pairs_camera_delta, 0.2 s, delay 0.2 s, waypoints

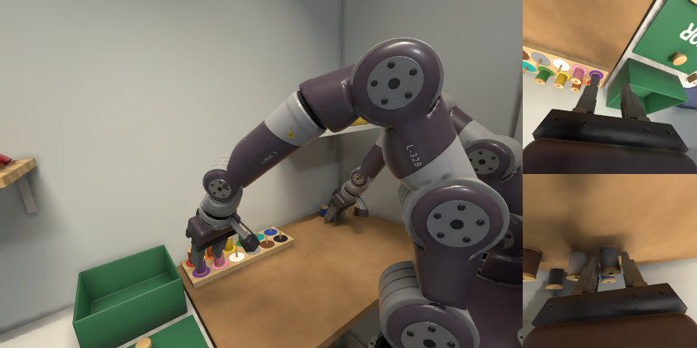R 283 162 957, -26 70 67, -82 20 -53, 41. L -121 182 537, -27 79 55, -71 22 -67, 41. Base. Camera 1246, -7 -97 -25

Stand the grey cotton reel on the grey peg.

R: position x=+0 y=+0 z=+2 rotation rx=+0.0 ry=+0.2 rz=-0.5 grip=-3 | L: position x=+0 y=+0 z=+0 rotation rx=+0.1 ry=+0.2 rz=+0.3 | base forward=+0 left=+0 turn_left=+0.0
